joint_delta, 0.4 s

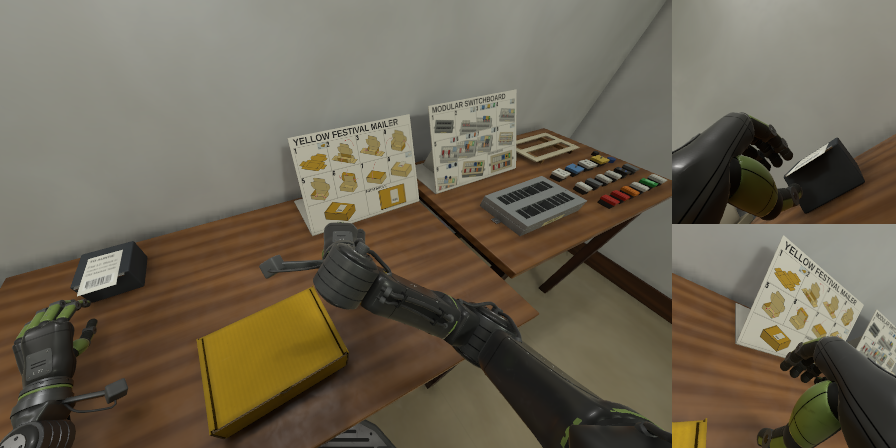R joints 44 9 -60 125 -3 -114 60, 426 3 162, 26 1 -97, 97 -2 26, 70, tips 15 4 124, 21 89 125, 4 89 126, -13 90 122, -27 88 109. L joints -29 4 45 114 120 -14 -96, 331 523 86, 78 36 -51, -46 -22 -86, 27, tips 15 -26 124, 21 -68 125, 4 -68 125, -13 -69 121, -27 -71 109. Torso joints 395. Base. Head 0 45. Camera 101 1 586, 71 0 -71, 0 -100 0

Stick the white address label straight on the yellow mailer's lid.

Rt500501500i500500500m500499500r500500500l499503499 L555553470441476528516501t500500500i500500500m500500500r500500500l500500500 B500500500
